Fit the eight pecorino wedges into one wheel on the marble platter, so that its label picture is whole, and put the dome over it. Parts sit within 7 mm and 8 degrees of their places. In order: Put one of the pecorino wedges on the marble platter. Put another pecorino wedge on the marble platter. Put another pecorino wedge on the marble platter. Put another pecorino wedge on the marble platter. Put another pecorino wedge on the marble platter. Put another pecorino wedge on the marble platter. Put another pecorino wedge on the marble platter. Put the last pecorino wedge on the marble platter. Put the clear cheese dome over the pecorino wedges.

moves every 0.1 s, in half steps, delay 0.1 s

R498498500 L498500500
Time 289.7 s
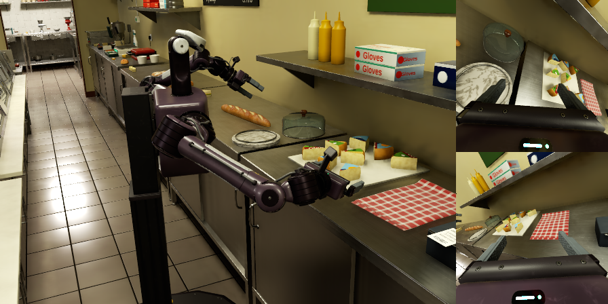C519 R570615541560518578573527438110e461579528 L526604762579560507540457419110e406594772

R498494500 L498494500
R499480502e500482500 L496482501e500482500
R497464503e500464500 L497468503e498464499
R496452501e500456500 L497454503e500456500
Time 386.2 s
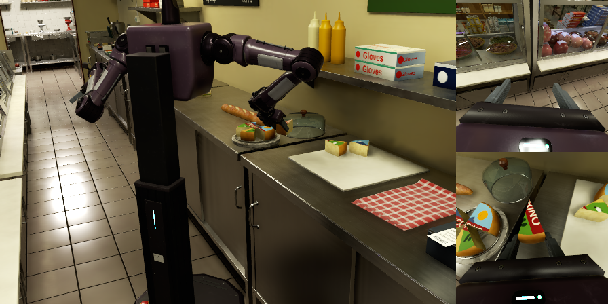C519 R550640741545571555578500437052e563555644 L310607786418557495494500600089e354600705

R452500549502442500500
R451502547502444500500
R453500546502446500500
R454502542500448500500
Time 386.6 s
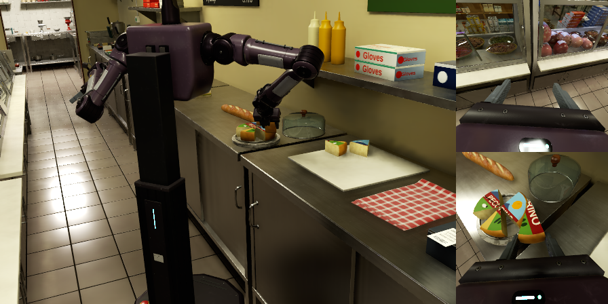C519 R539640752517570569597500476052e564555645 L310606786418557495494500600089e354600705

R463502534500458500500
R470500528500468502500
R482498519500478500500
R491498506
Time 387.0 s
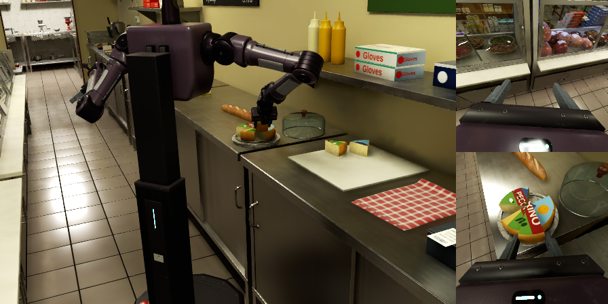C519 R529641761492571570599500511052e564560649 L310607786418557495494500600089e354600705

R498500500502498500500
R498498499
hold
hold
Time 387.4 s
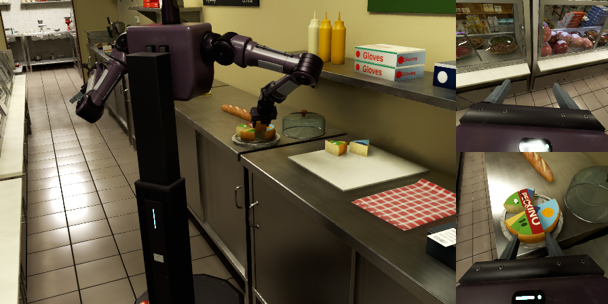C519 R529641761490570570599500514052e564561649 L310607786418557495494500600089e354600705

R499516502496500501500
R496534507494500499500
R496542507491498498500
R497546505489498498500
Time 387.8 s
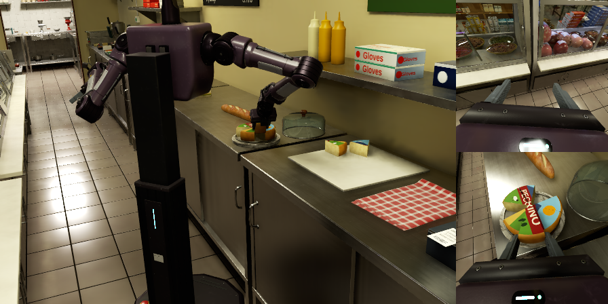C519 R528646763490573568599500514052e563567651 L310607786418557495494500600089e354600705

R499538504
R499526502498500499500
R500514498
hold
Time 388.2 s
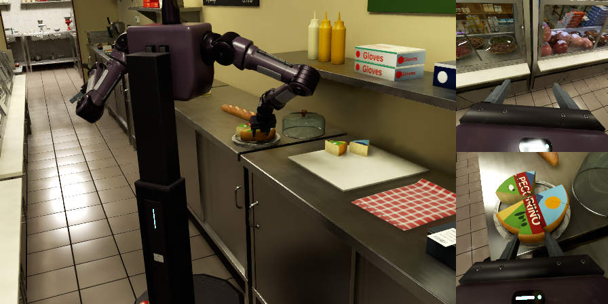C519 R528654764490576564599500515052e562572654 L310607786418557495494500600089e354600705

hold
hold
R501500498500500500512
hold
hold
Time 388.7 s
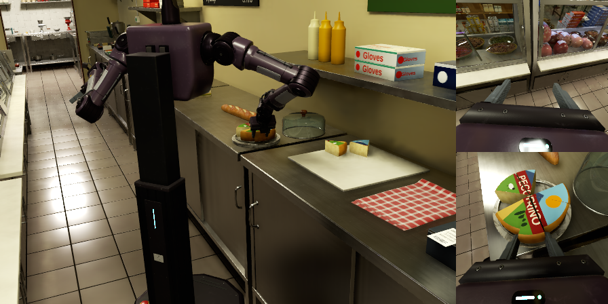C519 R528654764490576564599500515052e562572654 L310607786418557495494500600089e354600705

R500500498
R501500494
R509500479509502502500
R523502466517502502500
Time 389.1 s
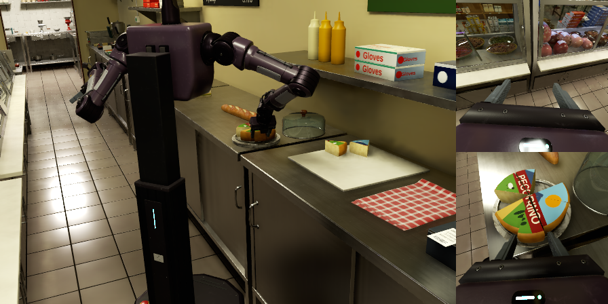C519 R528655763490576564599500515064e562572653 L310607786418557495494500600089e354600705

R541504474513502501500
R554504495
R535502518
R509500531
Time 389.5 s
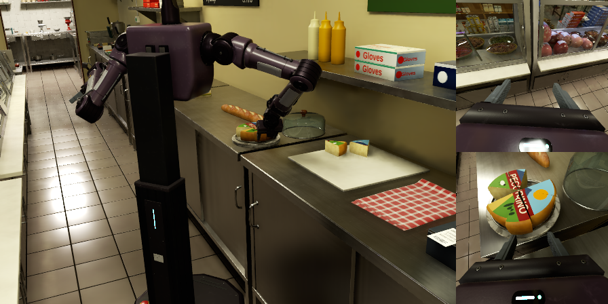C519 R537655759491571570599500513064e562566649 L310606786418557495494500600089e354600705

R495498524
R495498512
hold
hold
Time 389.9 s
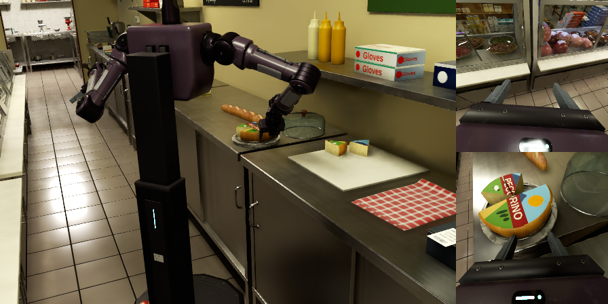C519 R538656764491571570599500513064e562569651 L310607786418557495494500600089e354600705

hold
hold
R503482487500500500540
R507462476500500500540
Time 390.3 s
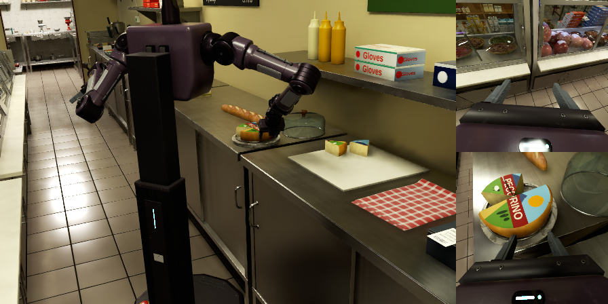C519 R538656764491571570599500513064e562570651 L310606786418557495494500600089e354600705

R509446469500502500540
R516440465502506501540
R543452455504518501540
R568468449506528501528
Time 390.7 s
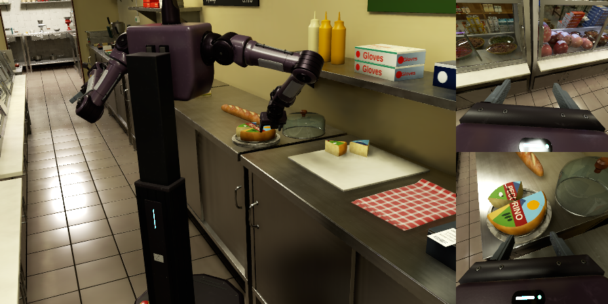C519 R540645758492570571599500511082e564556647 L310606786418557495494500600089e354600705

R582482446506534501500
R585490445508536498500
R588496446508534498500
R587502444508534498500
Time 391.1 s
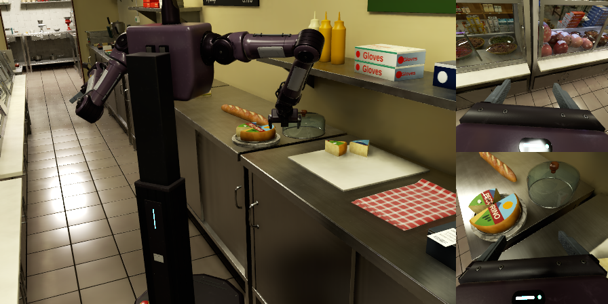C519 R560640745512566574599500483110e563537643 L310606786418557495494500600089e354600705

R587506442507536496500
R585510443505536497500
R587512442505536497500
R583514443507534496500
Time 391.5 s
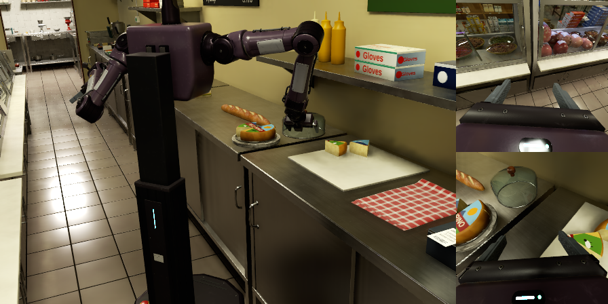C519 R577641734531563571592500460110e563534643 L310606786418557495494500600089e354600705

R578516446507532496500
R570514450505530497500
R558512457503524495500
R542510467501518496500
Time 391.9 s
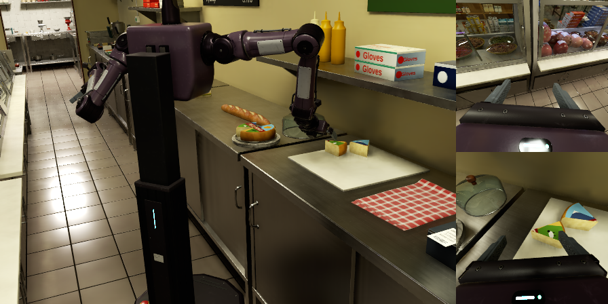C519 R595645722549559564579501439110e563537643 L311606786418557495494500600089e354600705

R522504482501510498500
R508500492500504500500
hold
hold
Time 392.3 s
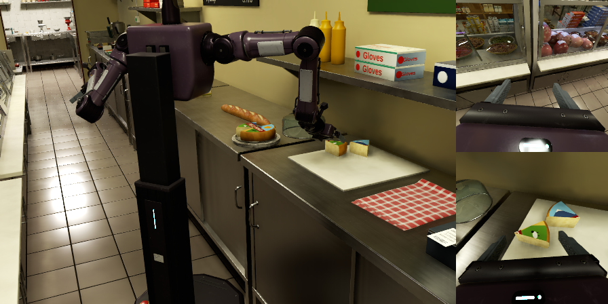C519 R601647718555558560574500432110e563538643 L311606786418557495494500600089e354600705

hold
hold
R507516511
R517534521
R523542525
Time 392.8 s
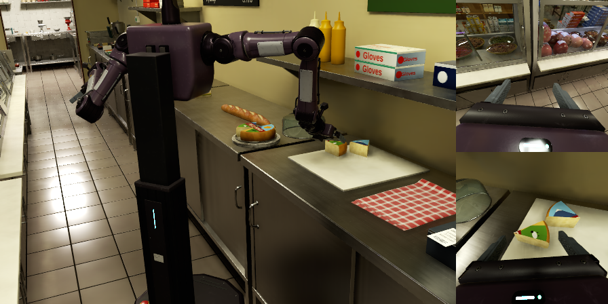C519 R603649719555558560574500432110e564543643 L310606786418557495494500600089e354600705

R523544527
R518538522
R512524516
R504510507
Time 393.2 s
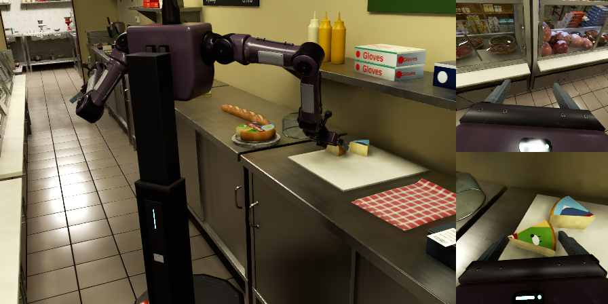C519 R607658725555558560574500432110e563553644 L311606786418557495494500600089e354600705

hold
R498498499
hold
R500500498502500500475
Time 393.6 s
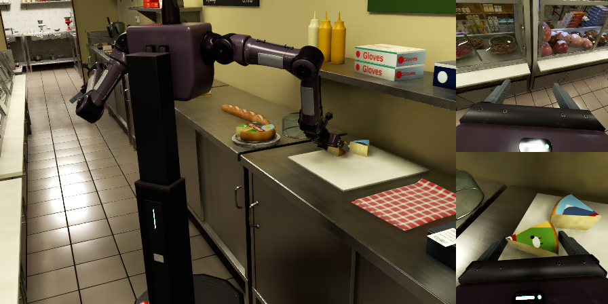C519 R608659726555558560574500432110e563555644 L310606786418557495494500600089e354600705

hold
R498498499
hold
hold
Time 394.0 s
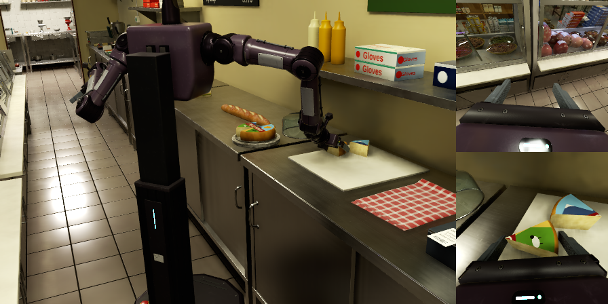C519 R608659726555557561574501432103e563555644 L311606786418557495494500600089e354600705

hold
hold
hold
R498482499498502499500
R498462499498500499500
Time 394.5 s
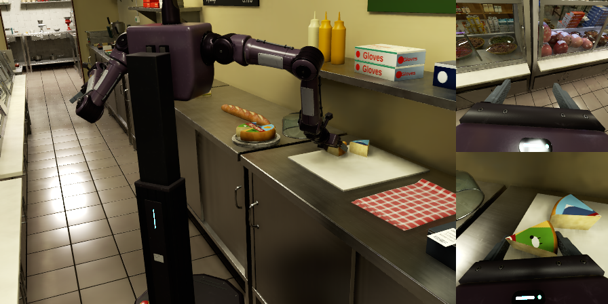C519 R608659725555557560573500432093e563554644 L311606786418557495494500600089e354600705

R496442499500496500500
R486432493500490500500
R464434480500474500500
R441448467502460500500
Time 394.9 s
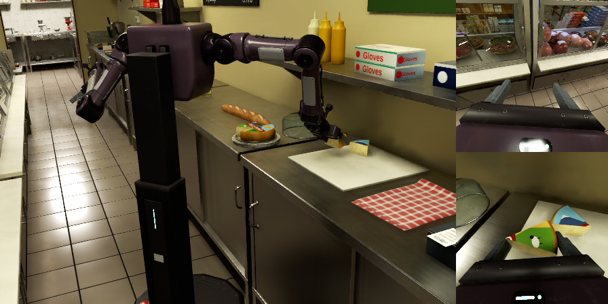C519 R607648725553558562576500435093e564543643 L311606786418557495494500600089e354600705

R425472454502454500500
R418494448500452500500
R418508448502454500500
R425512452502458500500
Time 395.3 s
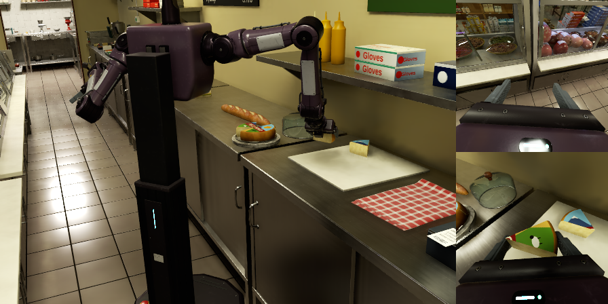C519 R592642716530558576593500463093e563530644 L310606786418557495494500600089e354600705

R439512461500466500500
R454510470500476500500
R471506480500486500500
R488500493
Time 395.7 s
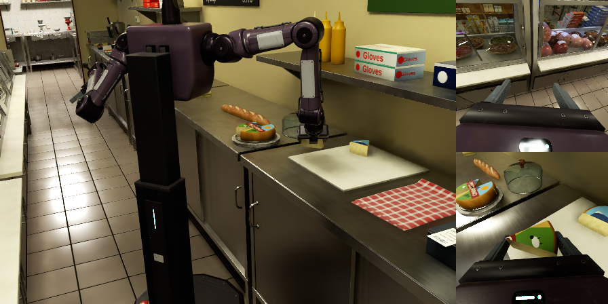C519 R578644707510558581599500488093e563530645 L311606786418557495494500600089e354600705

R495500497500498500500
hold
hold
hold
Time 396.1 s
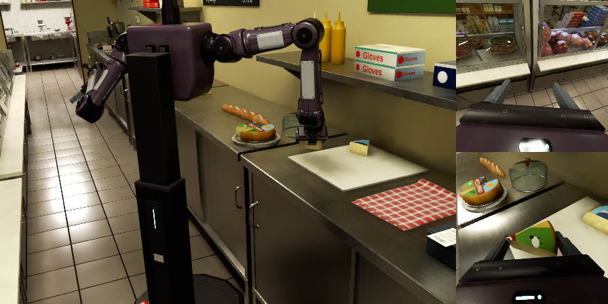C519 R577645706508558581600500491093e563530645 L311606786418557495494500600089e354600705

R498518499
R498540499
R500550500501500498500
R500548500
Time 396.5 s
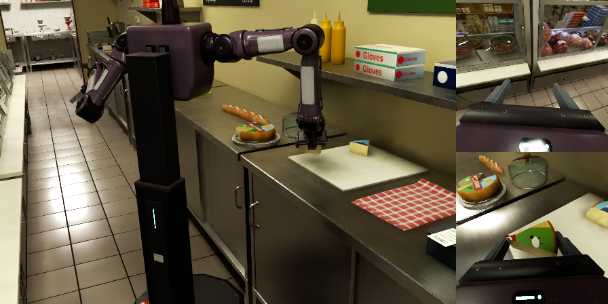C519 R577651706508557582600500491093e563535644 L310606786418557495494500600089e354600705

R498540499
R498526499500500500500
R498512499
hold
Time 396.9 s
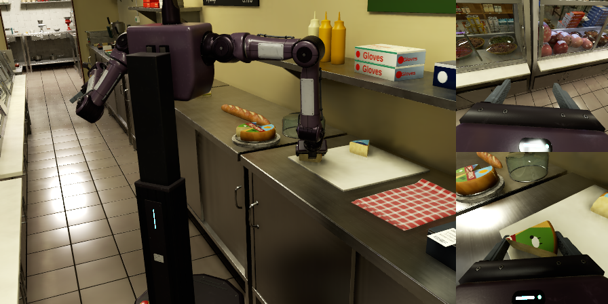C519 R577659707507557582600500491093e563545642 L311606786418557495494500600089e354600705

hold
R498498499500500500514
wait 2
R500498498
hold
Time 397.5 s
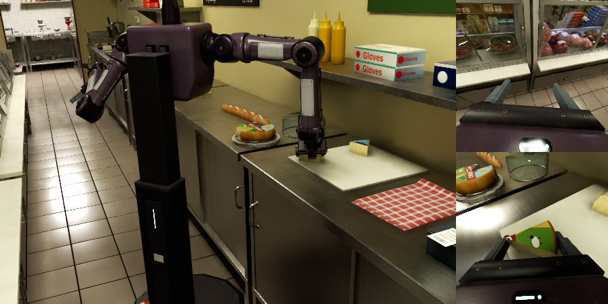C519 R577659707507557582600500491093e563545642 L311606786418557495494500600089e354600705

hold
hold
hold
R498478490
R497456478
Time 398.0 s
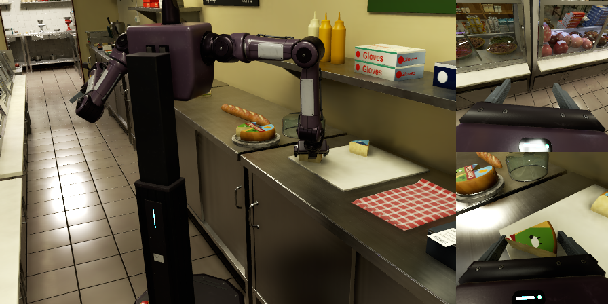C519 R577657706507557582600500491107e563543642 L311606786418557495494500600089e354600705

R497444470498504499500
R501444469494514499500
R509462479486530503500e493436506
R515484492479544507500
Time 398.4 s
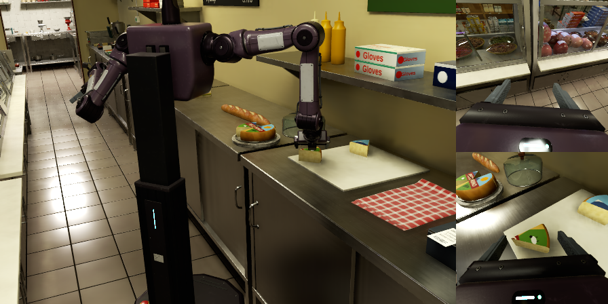C519 R578647700514561578598499483107e563533644 L311606786418557495494500600089e354600705

R518494500477552508500
R518498500478554509500
R517500502479552513500
R515502501479552515500
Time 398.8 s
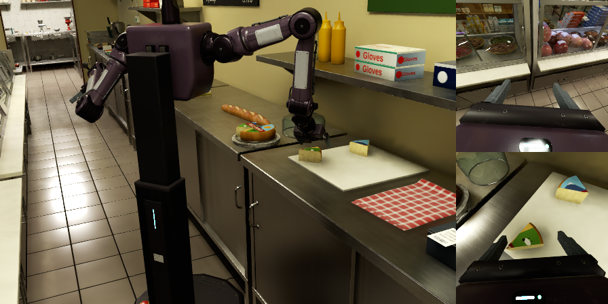C519 R582646700536574556584500446107e561522645 L310606786418557495494500600089e354600705

R513502501479552517500
R511502502482552519500
R511502502484552520500
R509502502487552522500
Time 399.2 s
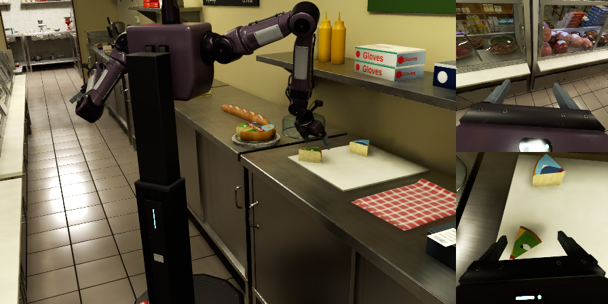C519 R585647701542586529556500417107e560519644 L310606786418557495494500600089e354600705

R509502502489552523500
R507502502492554525500
R504502501493552524500
R502502501495546524500
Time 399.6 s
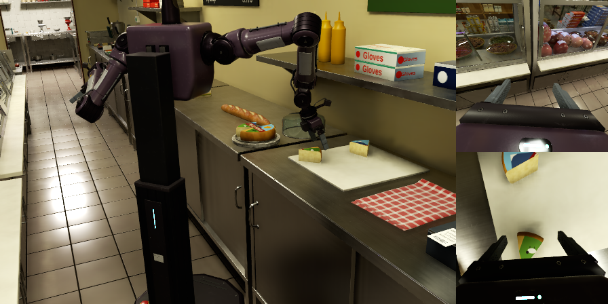C519 R587647702534594507519501402107e562528643 L311606786418557495494500600089e354600705

R501502504498538519500
R499500504499528515500
R498500500500516508500
R500500500499506504500
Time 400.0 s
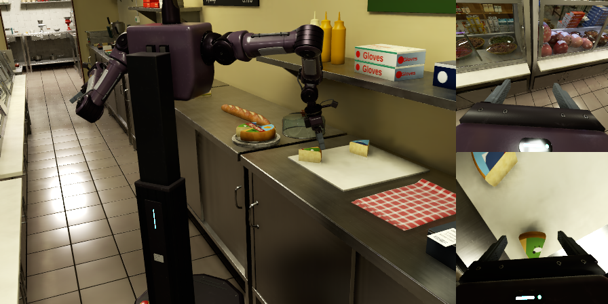C519 R588648703522598499493500400107e563537643 L311606786418557495494500600089e354600705

hold
R498500499500500500500
hold
hold
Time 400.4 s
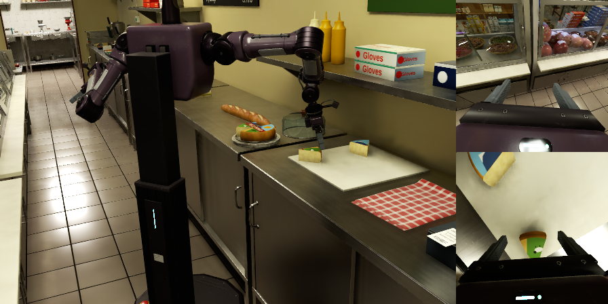C519 R588648703521598498491500400107e564538644 L311606786418557495494500600089e354600705

R500516498500500500478
R498534499
R496544499
R498544499
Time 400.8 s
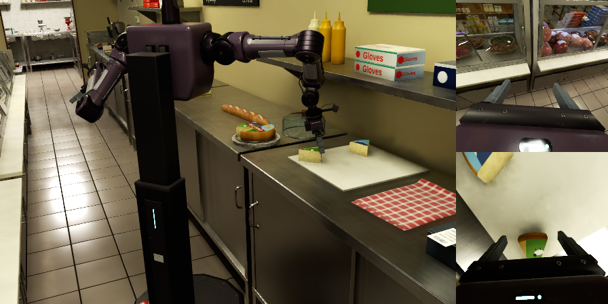C519 R588653703521598498491500400106e564541644 L310606786418557495494500600089e354600705

R498536499
R497526497
R498514499
hold
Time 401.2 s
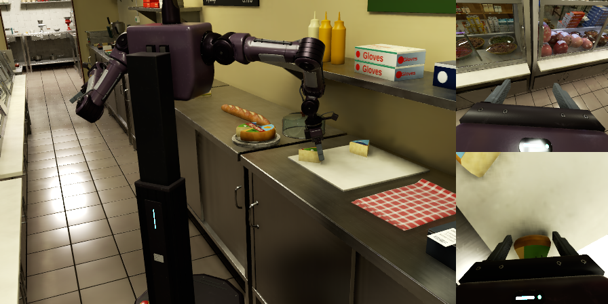C519 R587661703521598498491500400085e564547645 L311606786418557495494500600089e354600705

R498498499
hold
R498498499500502500475
hold
hold
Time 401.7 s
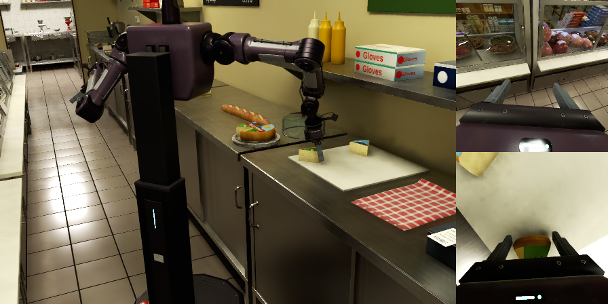C519 R587661703521598498491500400085e564548645 L311606786418557495494500600089e354600705

hold
hold
hold
hold
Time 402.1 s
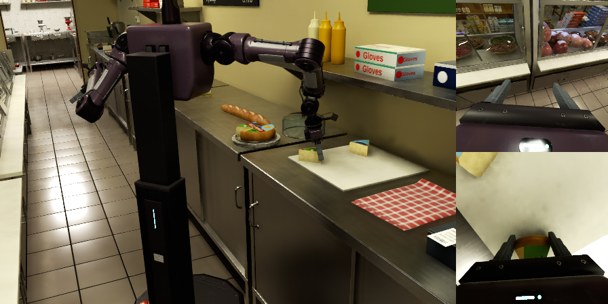C519 R587661703521598498490500400068e564548645 L311606786418557495494500600089e354600705

hold
R500478498
R498456500500496500500
R492440508500486500500
R482434519500474500500
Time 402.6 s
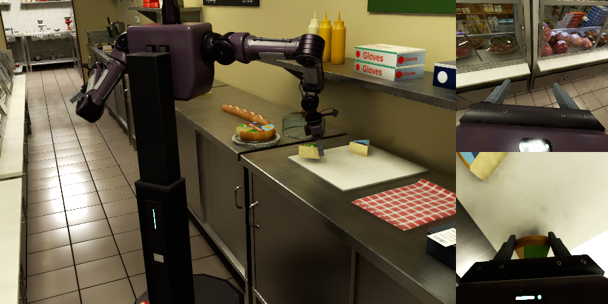C519 R587653704521598499495500400068e564542644 L311606786418557495494500600089e354600705

R473444531500458500500
R463460542500446500500
R458472547500442500500
R456480550500442500500
